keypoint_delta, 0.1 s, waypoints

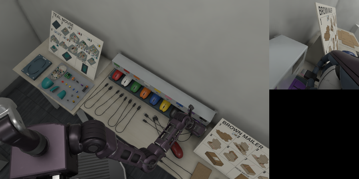R 376 1158 335, 24 91 33, 81 0 -58, 5, tips 17 25 90, 16 49 91, 6 37 54, -8 34 48, -16 29 49. Base. Camera 1293, 2 90 43, 100 -2 0

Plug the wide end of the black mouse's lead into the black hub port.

R502502511509503485502501492t499513494i502487492m500500501r500499501l501500500 B500500500
